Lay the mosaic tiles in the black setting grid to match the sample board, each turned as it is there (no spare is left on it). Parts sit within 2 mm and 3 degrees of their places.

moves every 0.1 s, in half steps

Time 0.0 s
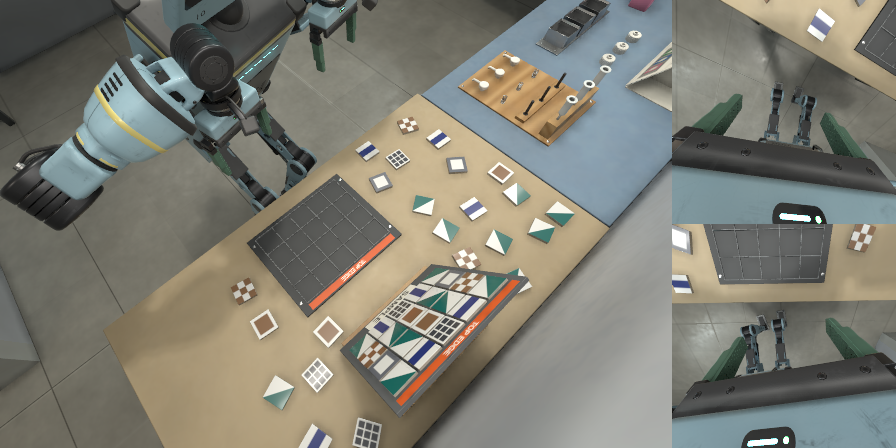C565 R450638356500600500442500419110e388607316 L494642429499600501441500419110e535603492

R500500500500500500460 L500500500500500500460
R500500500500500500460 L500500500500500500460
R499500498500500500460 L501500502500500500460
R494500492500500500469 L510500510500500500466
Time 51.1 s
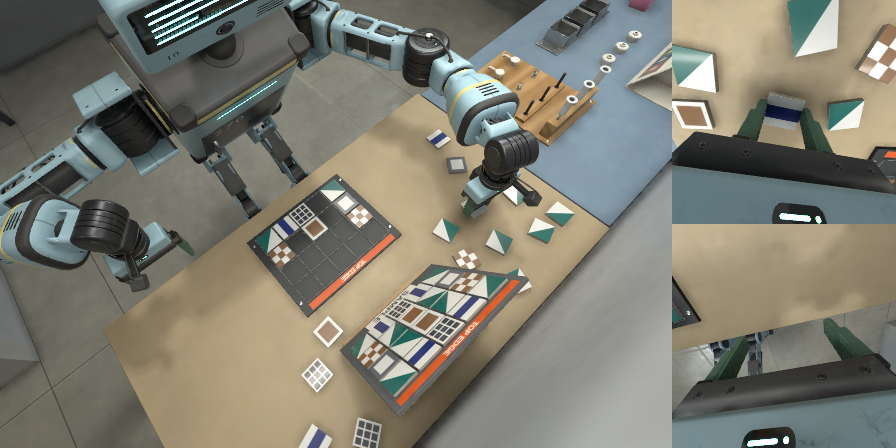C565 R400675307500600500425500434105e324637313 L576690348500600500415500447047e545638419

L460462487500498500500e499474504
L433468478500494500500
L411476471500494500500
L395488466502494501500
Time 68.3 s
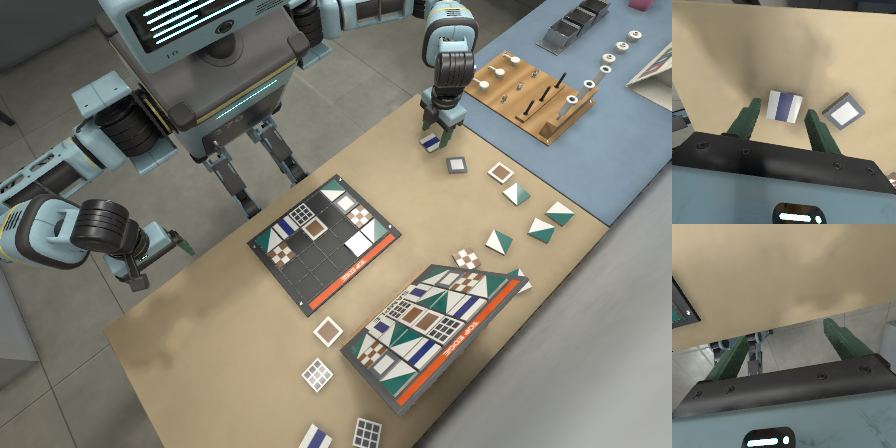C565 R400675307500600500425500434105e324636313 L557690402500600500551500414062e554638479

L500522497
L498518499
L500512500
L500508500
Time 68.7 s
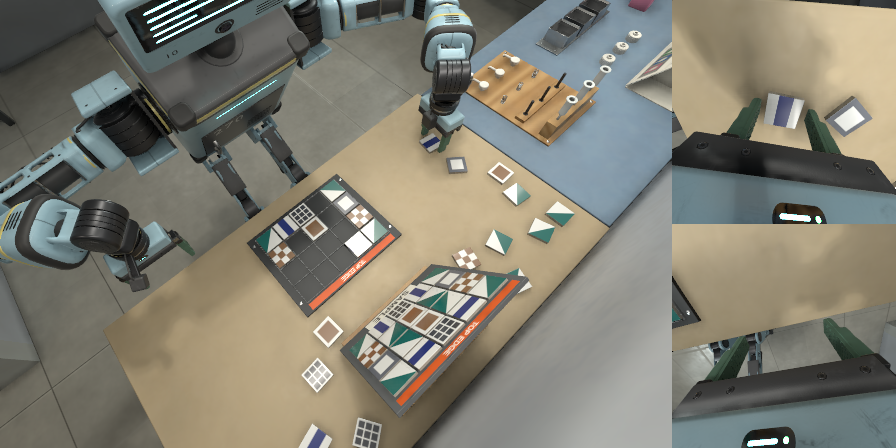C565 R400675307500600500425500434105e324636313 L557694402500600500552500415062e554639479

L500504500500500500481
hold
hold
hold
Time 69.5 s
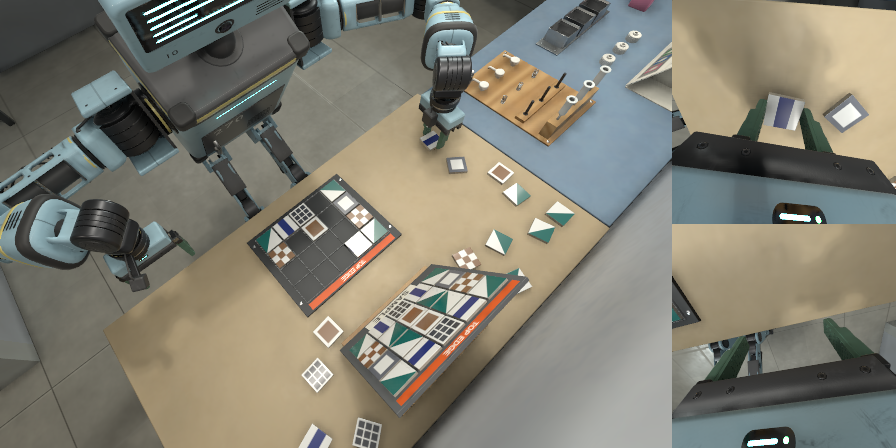C565 R400675307500600500425500434105e324636313 L557690402500600500552500414047e554638479

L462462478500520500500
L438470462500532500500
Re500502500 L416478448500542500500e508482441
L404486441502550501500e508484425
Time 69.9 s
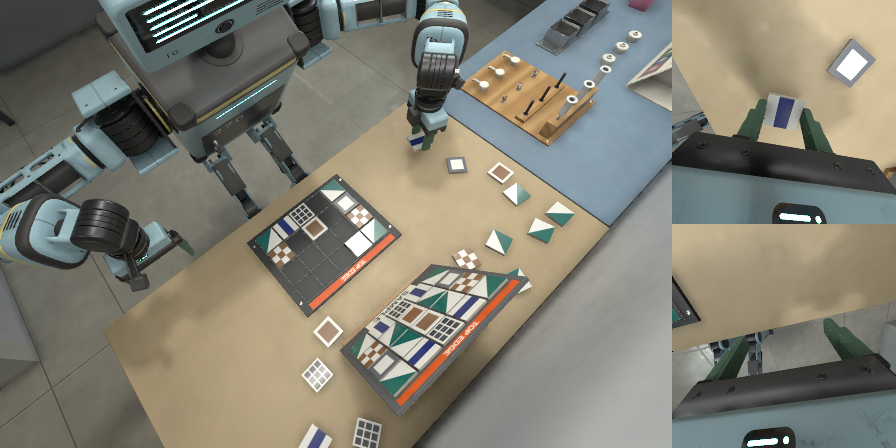C565 R400675307500600500425500434105e324637313 L544684394500600500531500405048e555635470

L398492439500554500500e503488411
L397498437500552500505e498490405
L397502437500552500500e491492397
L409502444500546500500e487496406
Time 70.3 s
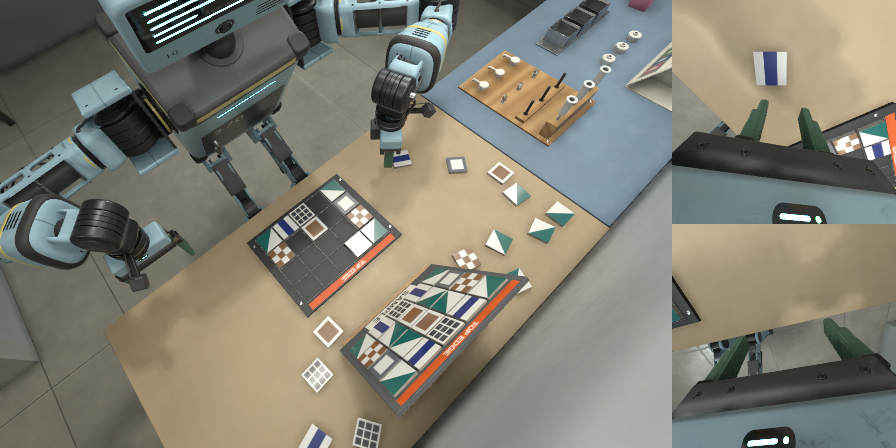C565 R400675307500600500425500434105e324637313 L524682382501600500496500400043e555632449

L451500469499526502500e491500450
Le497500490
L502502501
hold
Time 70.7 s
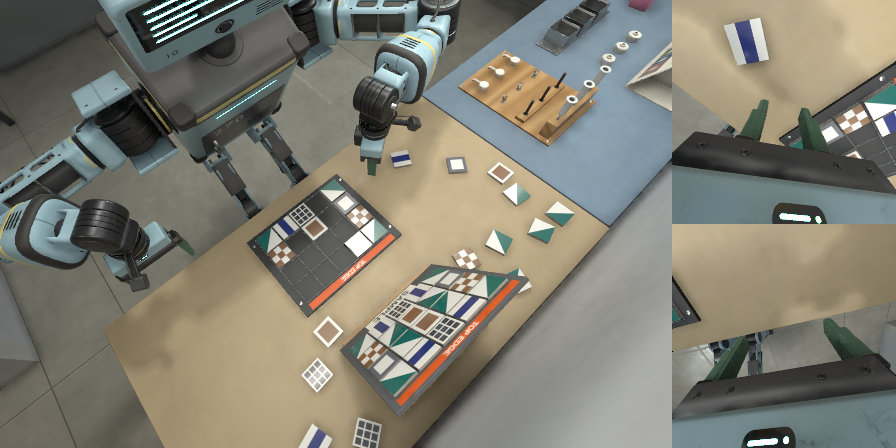C565 R400675307500600500425500434105e324637313 L515683377500600500479500402043e554632443

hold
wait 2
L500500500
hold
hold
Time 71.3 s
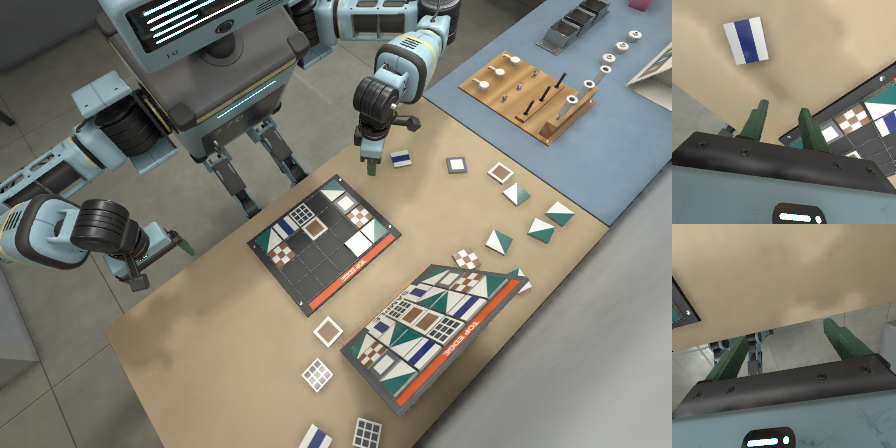C565 R400675307500600500425500434105e324637313 L515683377500600500479500402043e554632443

L502496501
L505494504500498500519
L519494512500490500500
L536498523500480500500
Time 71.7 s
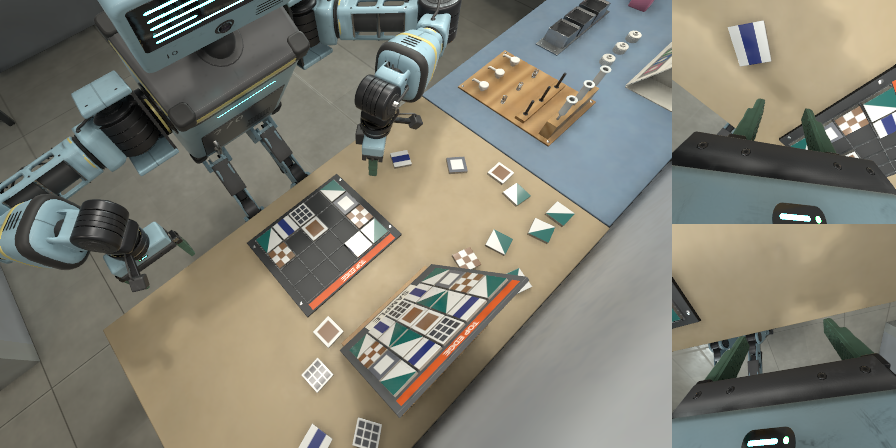C565 R400675307500600500425500434105e324637313 L516682377500600500481500402053e554632445

L559508538500468500500
L574518548500460500500
L570524544500462500500
L554524535500470500500
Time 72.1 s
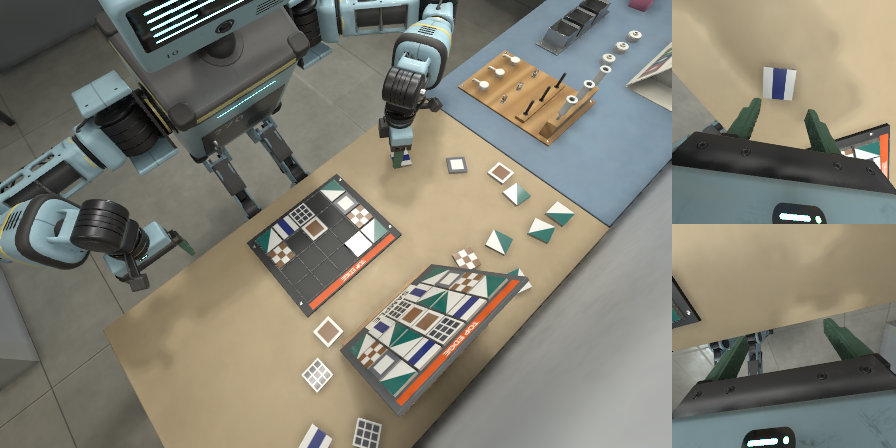C565 R400675307500600500425500434105e324637313 L531685387500600500509500400062e556635459

L534520521500482500500
L517514511500490500500e499500514
L506508505
L502502501
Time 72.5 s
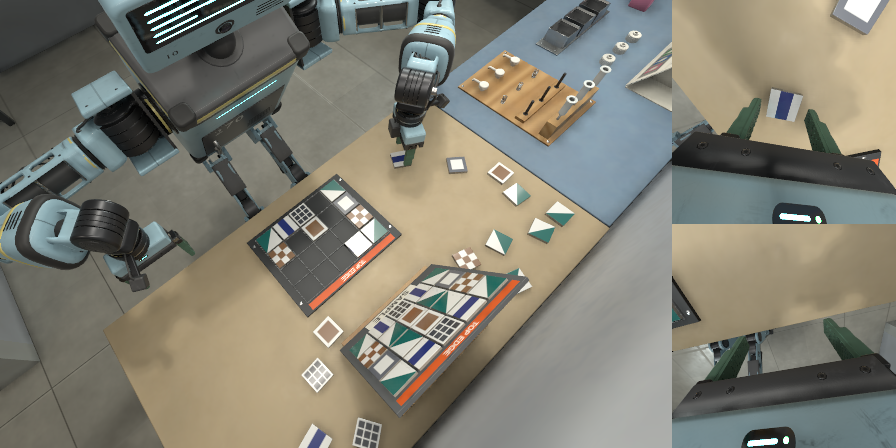C565 R400676307500600500425500434105e324637313 L535688390500600500519500402062e556636464

hold
hold
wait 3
L498506499
L498514499
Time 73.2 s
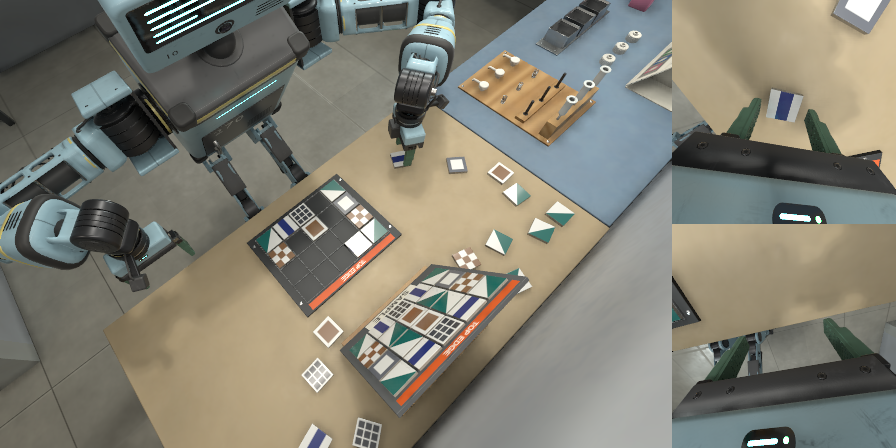C565 R400675307500600500425500434105e324637313 L535689390500600500519500402062e556636464

L500522497502502501500
L500522497
L498518499
L499512502
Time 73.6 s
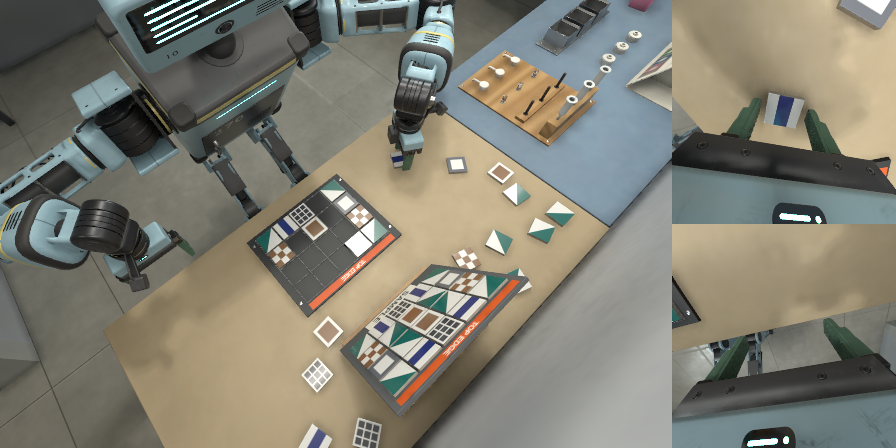C565 R400675307500600500425500434105e324637313 L535694389499600501518501402062e556638463

L500506500
L501502498498500499479
hold
L500500500
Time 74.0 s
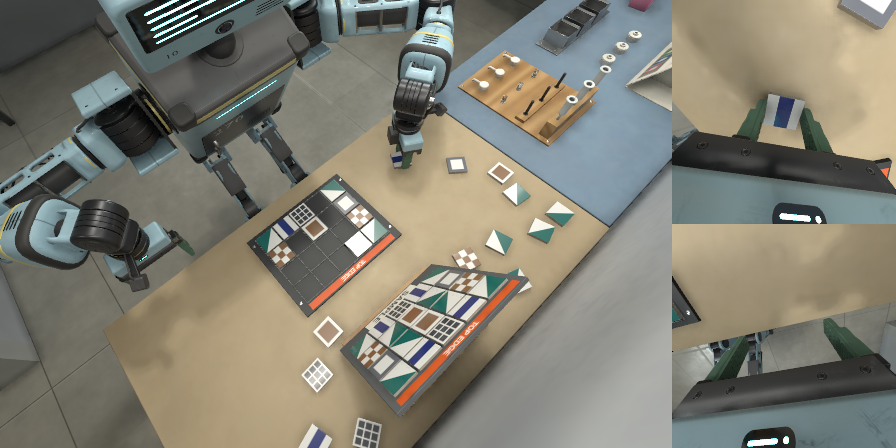C565 R400675307500600500425500434105e324637313 L535694389500600500518500402047e556639463

hold
L500498500
L497482500500500500493
L494464498500502500504
L481458488501510498500
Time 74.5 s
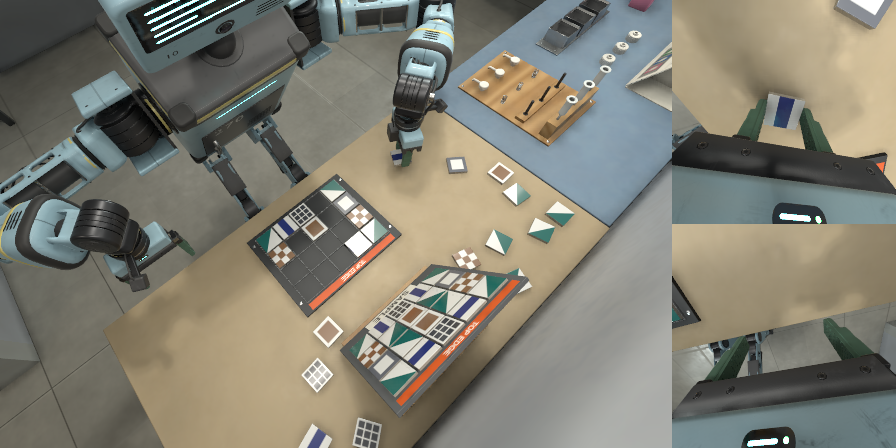C565 R400675307500600500425500434105e324637313 L535690389500600500517500401047e556637463

L463462476503520500500
L437470461502534501500e496476436
L415478447500544500500
L401486438500550500500
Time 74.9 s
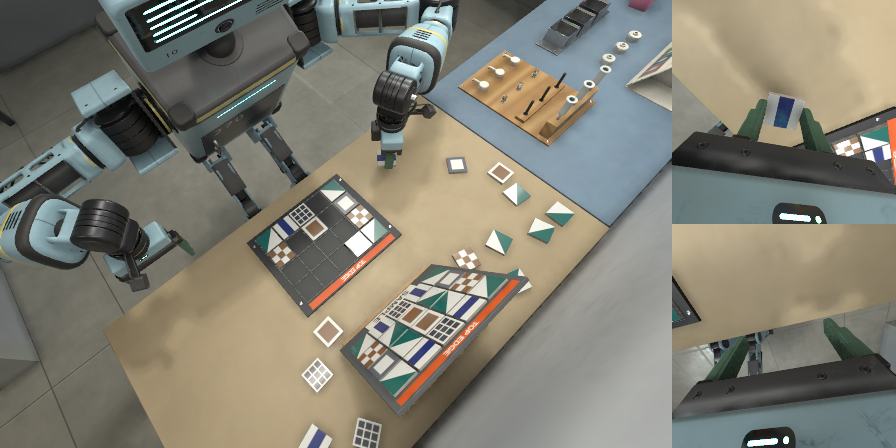C565 R400675307500600500425500434105e324636313 L524684383500600501498501400047e555633450

L395496436500554500500
L395500433500556500500e468494389
L396502435499556502500e459496392
L398506439499554502500e451500396
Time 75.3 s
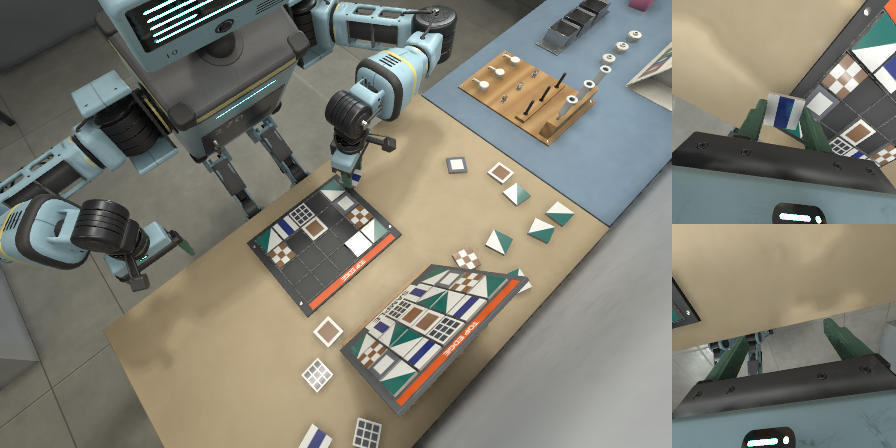C565 R400676307500600500425500434105e324636313 L499683367500600501453501412047e548632425

L407512443500548500500e448504407
L424514454500540500500e452506425
L443514463499530502500e464504449
L466512479499518502500e476506469
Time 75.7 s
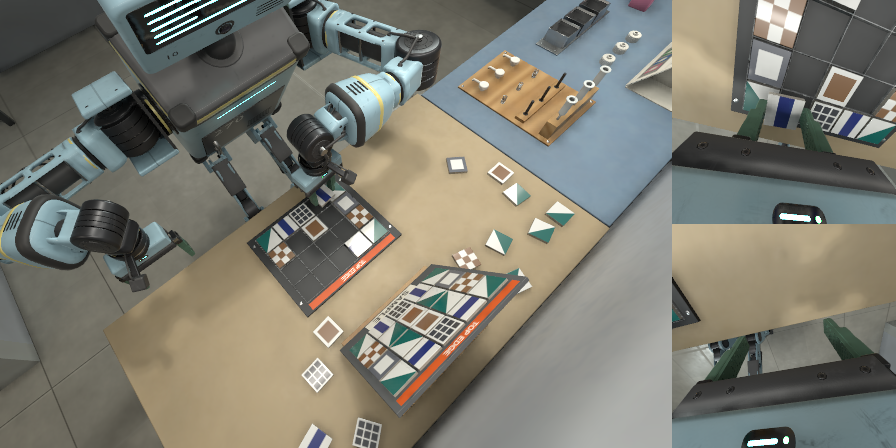C565 R400676307500600500425500434105e324637313 L481686356500600501428501431047e538633408

L483506489500510500500
L492504497
hold
L500500500
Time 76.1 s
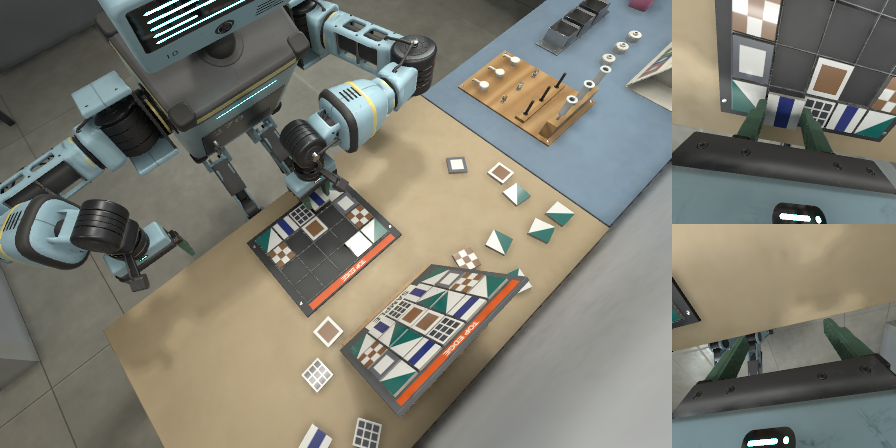C565 R400675307500600500425500434105e324637313 L479687355500600501425501434047e536633406

hold
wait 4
L500506500
L502512501
L502516501
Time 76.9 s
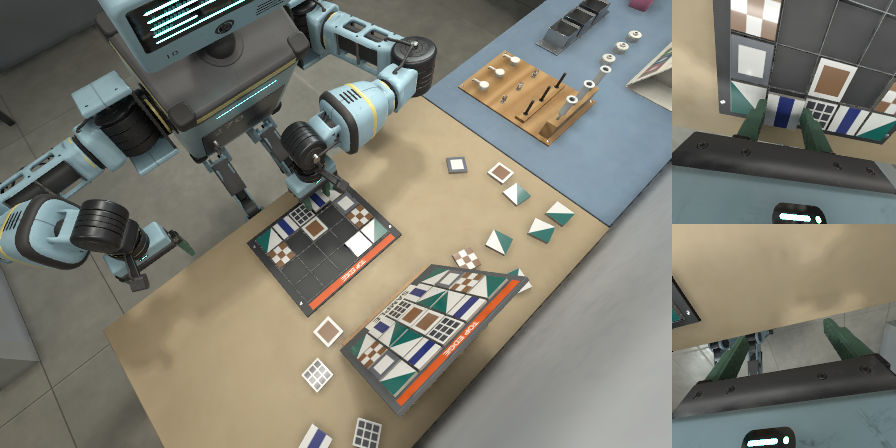C565 R400675307500600500425500434105e324637313 L479689355500600501425501434047e536634406

L500514500499502502500
L500512500
L500508500
L500506500
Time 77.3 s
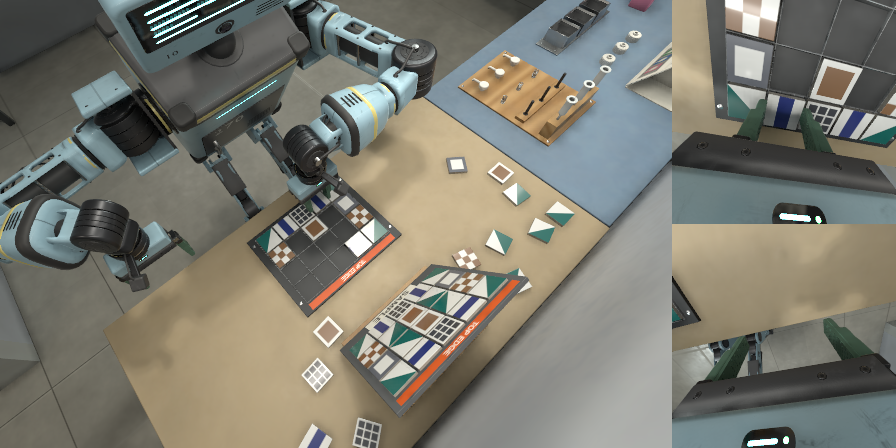C565 R400675307500600500425500434105e324637313 L479691355500600500425500434047e537636407

L500502500500500500510
L500500500500500500509
hold
hold
hold
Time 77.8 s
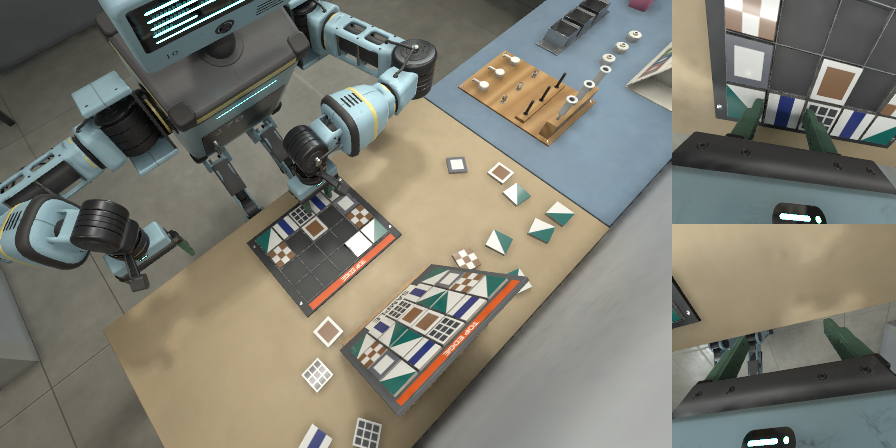C565 R400675307500600500425500434105e324637313 L479691355500600500425500434056e537636407

L500490500
L506480502500502500506
L524476506501508498500
L545478510501516498500
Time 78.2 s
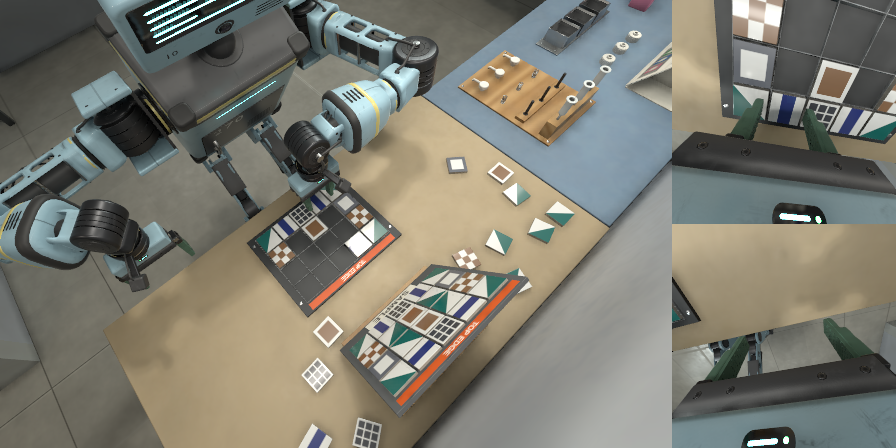C565 R400675307500600500425500434105e324637313 L480688355500600500424500436056e538634408

L575482518500526500500
L600488525500534500500
L616494530500540500500e546500581
L623496530500542500500e542500586
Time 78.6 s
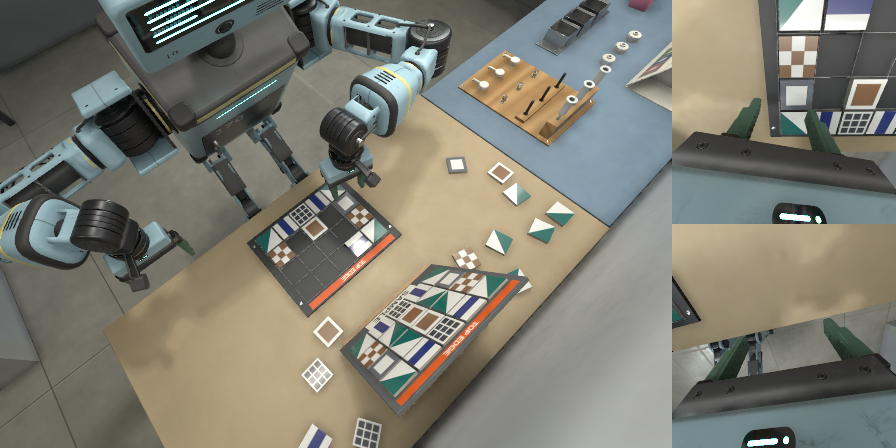C565 R400675307500600500425500434105e324637313 L502685360500600500410500457062e547634423

L625498531501542498500e535504583
L627500533501544498500e527504576
L626500530501544498500
L625500531501544498500
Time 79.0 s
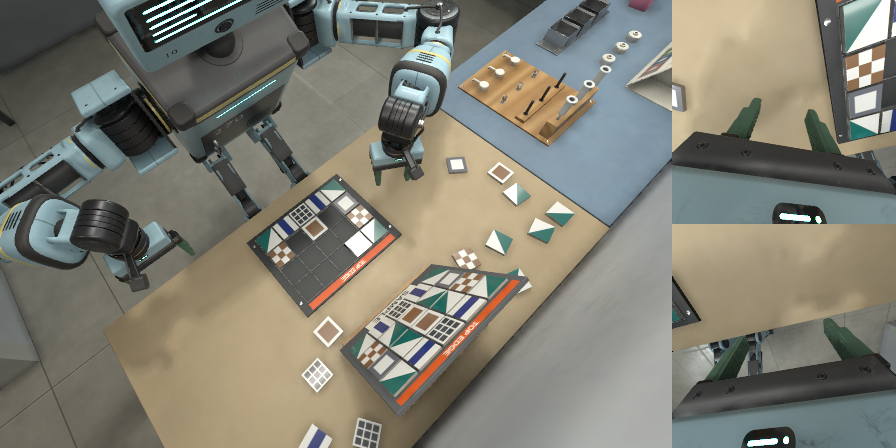C565 R400675307500600500425500434105e324636313 L530685367500600500401500488062e553635440

L627500533500546500500
L625502531500544500500
L621506530501542498500
L609510526501540498500e503500522
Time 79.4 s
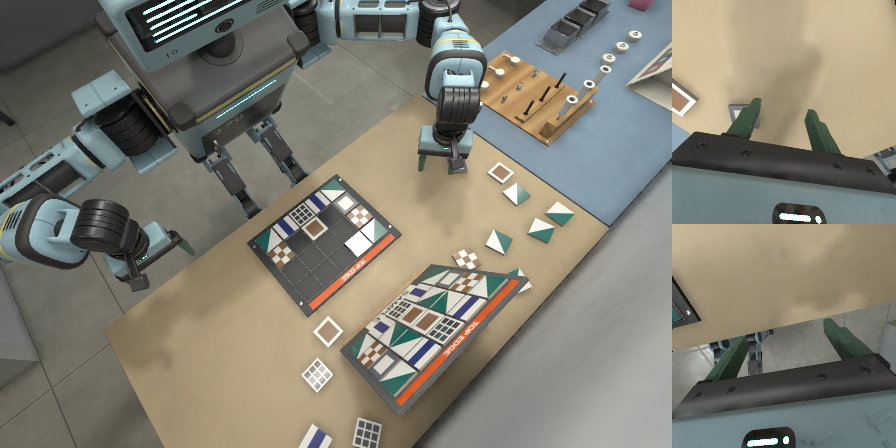C565 R400675307500600500425500434105e324636313 L554685373499600500402499517062e555637450

L591512520501532498500e501498511
L569512516500524497500
L541510509498516499500
L522508504500508500500
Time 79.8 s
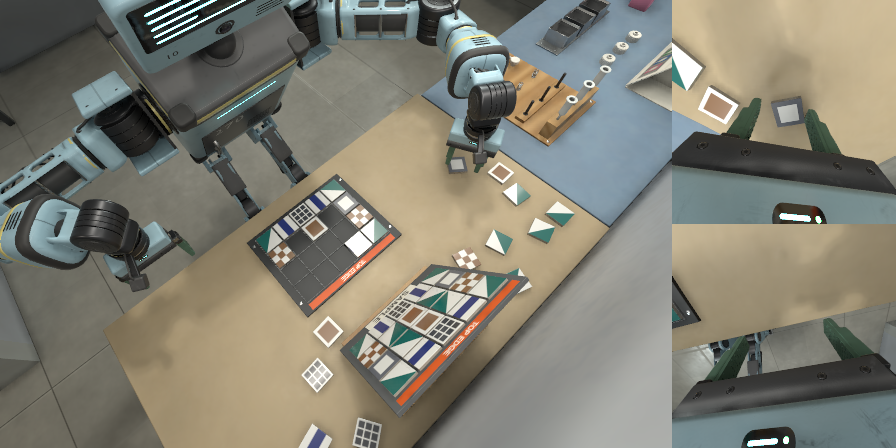C565 R400675307500600500425500434105e324637313 L572688378500600500408500539062e556638452

L509504502
hold
hold
hold
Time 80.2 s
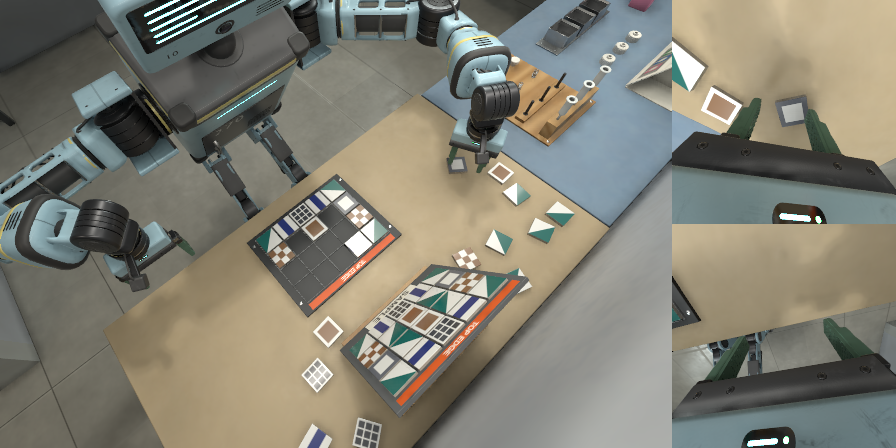C565 R400675307500600500425500434105e324637313 L574689378500600500409500541062e556638452

B504500498
B515498494
L501502496500502500500 B529496487
L503504492 B543494482
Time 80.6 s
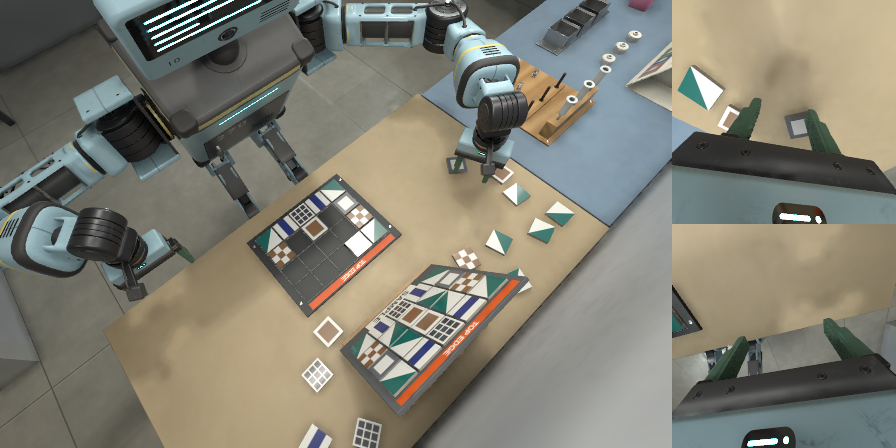C565 R401675303500600500423500436105e325637309 L576688370500600500410500543062e559638444

B552493478
B555492476
B552492477
B544494481
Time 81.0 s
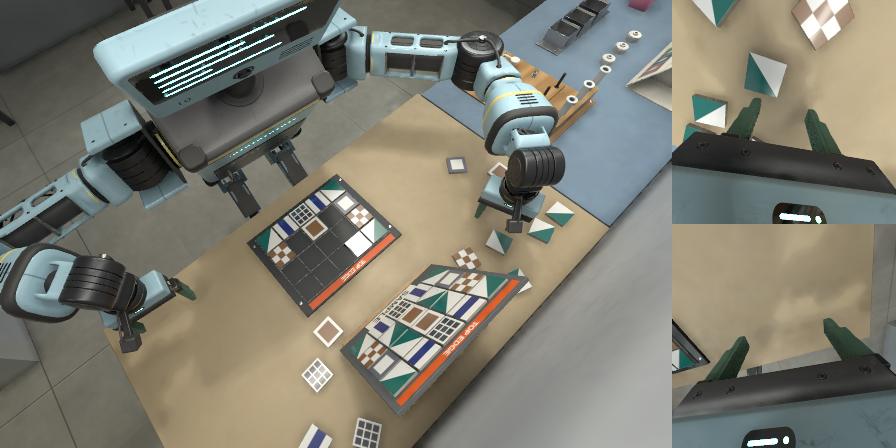C565 R405676281500600500419500442105e329637296 L585689334500600500413500550062e572638414

B532496486
B517498492
hold
hold
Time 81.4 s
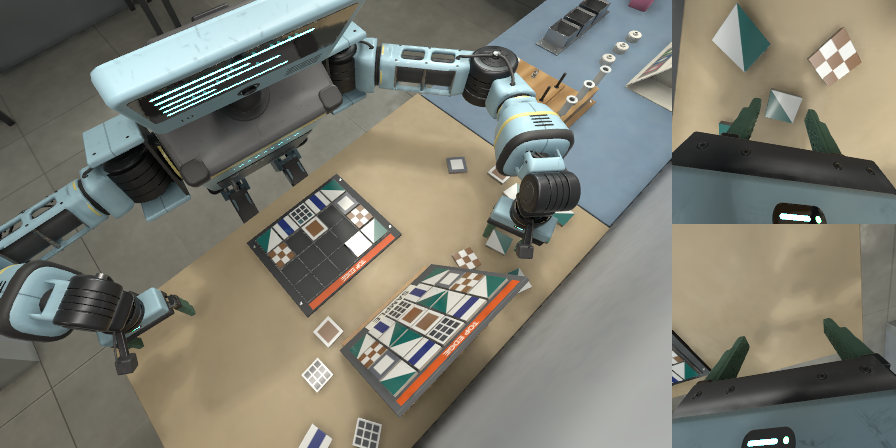C565 R405676276500600500417500444105e331637290 L586689326500600500414500552062e577638401

hold
hold
hold
hold
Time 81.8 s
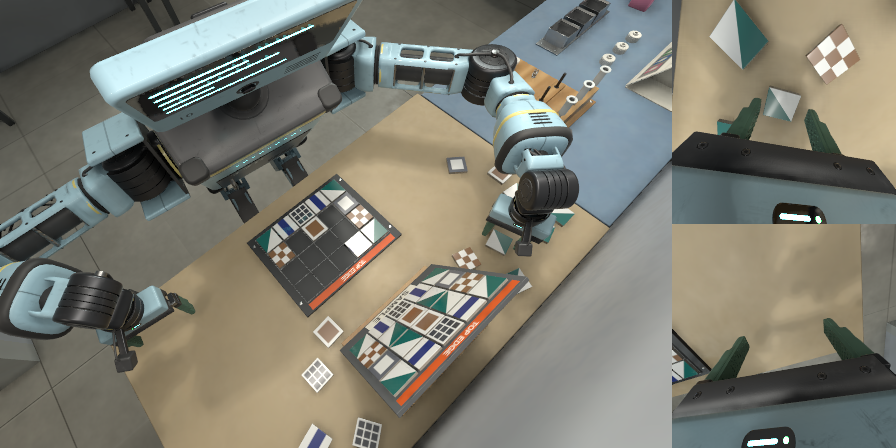C565 R405676276500600500418500443105e331637291 L586689326500600500414500552062e577638402

hold
E501502
E506513
E512529
E515537
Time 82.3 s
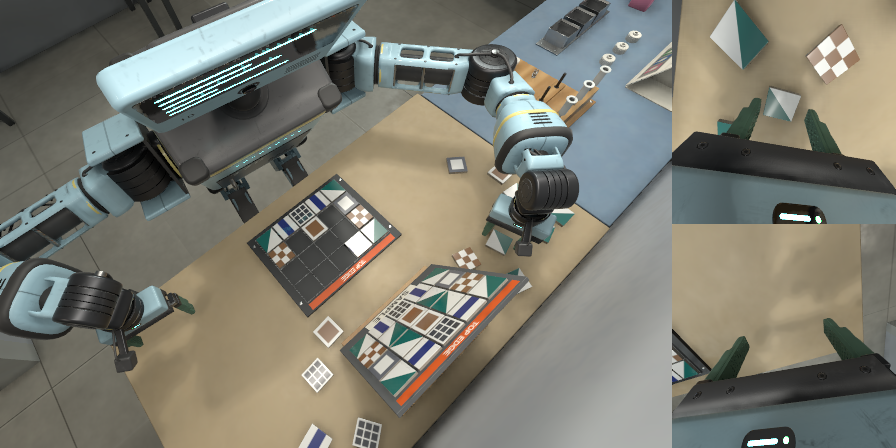C565 R405675276500600500418500443105e331637291 L586689326500600500414500552062e577638402

E512529
hold
hold
hold
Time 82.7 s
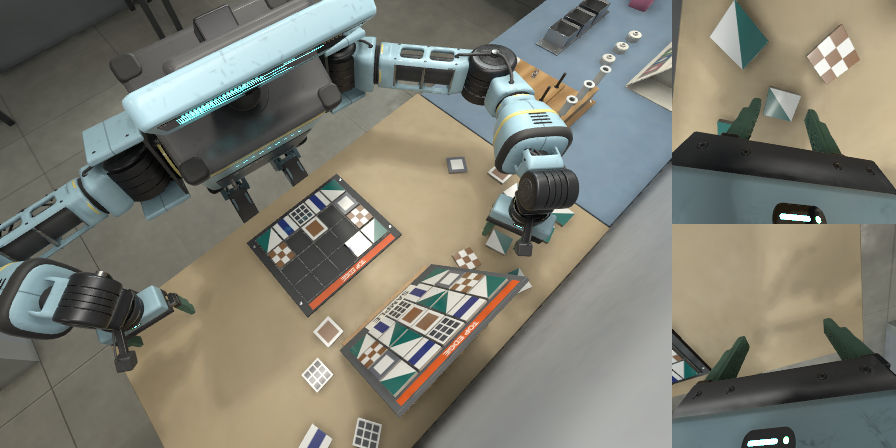C565 R405675276500600500418500443105e331637291 L586689326500600500414500552062e577638402

hold
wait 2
L503508499500504500500
L504516498500508500500
L503520499500508500500
